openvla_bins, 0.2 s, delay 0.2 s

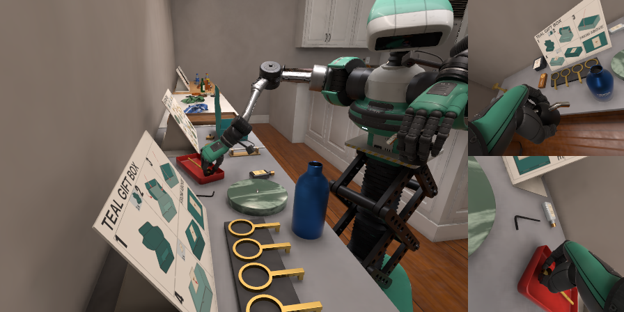R -96 64 1003, -22 74 64, -84 19 -51, 2, tips 15 34 124, 16 58 125, 7 45 62, -10 42 56, -22 42 51. L 362 -14 524, -1 93 36, 84 -19 51, 39, tips 15 -21 124, 21 -74 125, 4 -75 126, -12 -68 122, -28 -69 109. Base. Camera 1256, 1 -93 -37

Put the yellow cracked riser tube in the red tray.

128 128 128 128 128 128 13 128 126 128 128 130 128 128 128 128 128 128 128 128 128 128 128 128 128 128 128 128 62 128 128 128 128 128 128 128 128 128 128 128 128 128 128 128 128 128 128
